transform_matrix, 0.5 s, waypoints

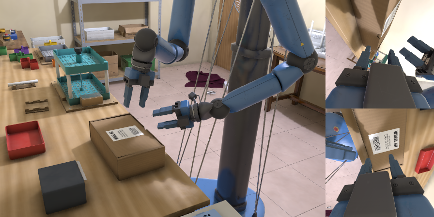R 413 77 178, 21 2 -98, 97 12 21, 50. L 325 89 104, 83 -49 -28, 34 4 94, 50. Base. Camera 709 1029 617, -35 -84 -42, -92 38 2
right matrix: -0.126 0.970 0.206 0.413 0.992 0.124 0.023 0.077 -0.003 0.207 -0.978 0.178; gripper: 0.050
left matrix: 0.447 0.343 0.826 0.325 0.871 0.044 -0.489 0.089 -0.204 0.938 -0.279 0.104; gripper: 0.050
base: 0.000 0.000 0.000

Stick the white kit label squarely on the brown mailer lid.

right matrix: -0.127 0.944 0.304 0.410 0.992 0.121 0.037 0.039 -0.002 0.307 -0.952 0.201
left matrix: 0.446 0.341 0.827 0.325 0.871 0.045 -0.489 0.089 -0.204 0.939 -0.277 0.106
